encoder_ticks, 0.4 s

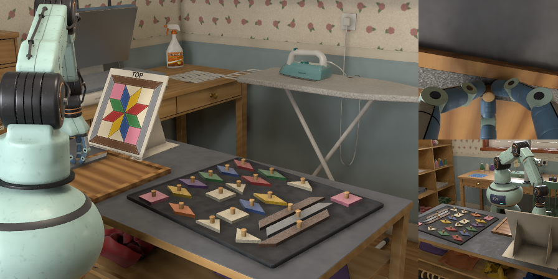R joints -47 57 78 -8 41 72, 391 446 812, 2 0 -100, 95 -32 2, 10, tips 0 -13 146, 11 7 146, -11 6 146. Torso joints 303. Base. Camera -631 -1018 1413, 72 63 -30, 65 -76 -2
1508,2697,2936,1958,2511,2869,10,0,-13,146,11,7,146,-11,6,146,303,0,0,2048

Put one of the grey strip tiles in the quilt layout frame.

1508,2678,2946,1960,2519,2866,25,0,-21,146,18,10,146,-19,11,146,303,0,0,2048
